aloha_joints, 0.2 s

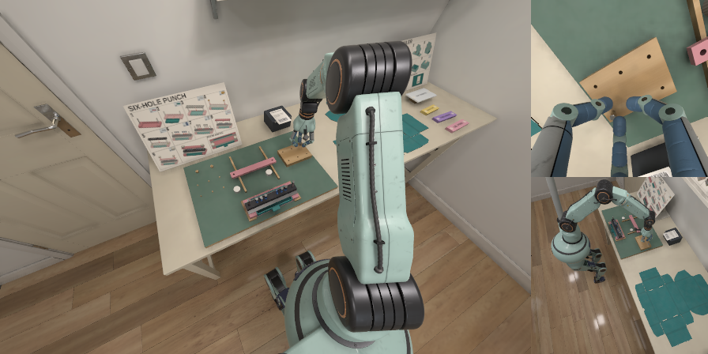R joints 24 36 84 5 52 -56, 504 -227 876, 0 1 -100, 87 50 0, 21, tips 0 -19 146, 16 9 146, -16 9 146. Torso joints 233. Base. Head -26 56. Camera 39 179 1469, 51 -25 -83, -44 -90 0
[0.412, 0.632, 1.461, 0.093, 0.902, -0.983, 0.15, 0.000, -0.019, 0.146, 0.016, 0.009, 0.146, -0.016, 0.009, 0.146, 0.233, 0.000, 0.000, 0.000, -0.453, 0.974]

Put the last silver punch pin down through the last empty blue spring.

[0.432, 0.726, 1.317, 0.091, 0.942, -0.997, 0.15, 0.000, -0.018, 0.146, 0.017, 0.010, 0.146, -0.016, 0.009, 0.147, 0.233, 0.000, 0.000, 0.000, -0.453, 0.974]
